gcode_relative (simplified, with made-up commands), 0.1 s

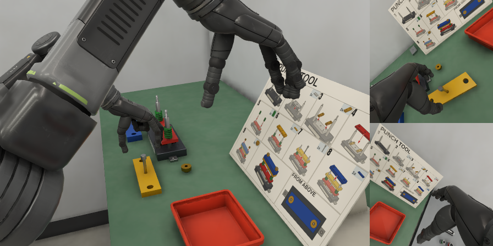R 614 -250 328, 0 0 -100, 100 0 0, 96, tips 15 -12 123, 21 106 124, 4 106 125, -13 107 122, -28 104 102. L 484 114 94, 0 0 -100, -100 0 0, 69, tips 15 -5 124, 24 -88 125, 6 -88 126, -10 -40 64, -22 -39 56. Base. Camera 423 -657 483, 21 89 -40, 96 -26 -7

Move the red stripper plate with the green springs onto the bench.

T2 G91 G1 X-0.9 Y21.2 Z-0.1 A0.0 B0.0 C0.0 S67.5
T2 M100 (ring) 0.0 -0.1 1.4
